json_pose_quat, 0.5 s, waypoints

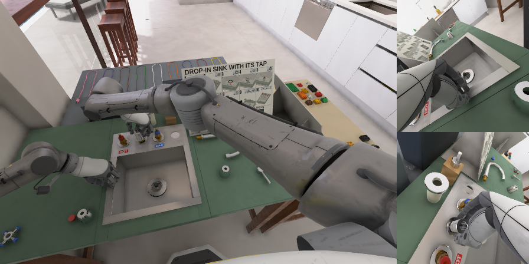R 661 139 913, 3 31 -95, -10 -95 -31, 35, tips 14 24 134, 26 74 136, 7 76 136, -11 46 60. L 464 258 869, 0 -1 -100, 0 100 -1, 5, tips 17 -40 135, 25 -61 135, 6 -61 135, -11 -44 71. Base. Head -12 50. Camera 130 -13 1497, 63 -14 -77, -21 -98 0
{"right": {"position": [0.661, 0.139, 0.913], "rotation": [0.156, -0.986, 0.052, -0.005], "gripper": 0.035, "thumb": [0.014, 0.024, 0.134], "index": [0.026, 0.074, 0.136], "middle": [0.007, 0.076, 0.136], "ring": [-0.011, 0.046, 0.060]}, "left": {"position": [0.464, 0.258, 0.869], "rotation": [0.001, -0.001, -1.000, 0.004], "gripper": 0.005, "thumb": [0.017, -0.040, 0.135], "index": [0.025, -0.061, 0.135], "middle": [0.006, -0.061, 0.135], "ring": [-0.011, -0.044, 0.071]}, "base": [0.000, 0.000, 0.000], "head": [-0.210, 0.872]}

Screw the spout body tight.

{"right": {"position": [0.663, 0.140, 0.913], "rotation": [0.140, -0.890, -0.428, 0.071], "gripper": 0.042, "thumb": [0.014, 0.021, 0.134], "index": [0.025, 0.079, 0.136], "middle": [0.007, 0.080, 0.136], "ring": [-0.011, 0.045, 0.064]}, "left": {"position": [0.464, 0.259, 0.864], "rotation": [0.001, 0.000, -1.000, 0.000], "gripper": 0.008, "index": [0.027, -0.066, 0.137], "middle": [0.006, -0.062, 0.135]}, "head": [-0.212, 0.870]}
